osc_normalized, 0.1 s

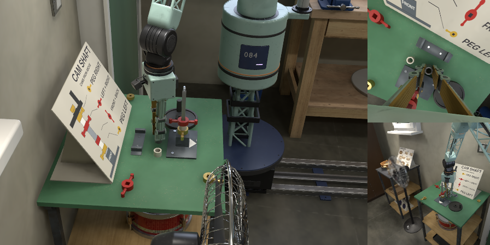R 723 -377 44, 0 0 -100, -95 -32 0, 25. Camera 1955 -280 979, -81 -1 -59, -3 100 3

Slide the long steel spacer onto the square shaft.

[0.001, 0.008, 0.087, 0.000, 0.000, 0.000, 1.00]
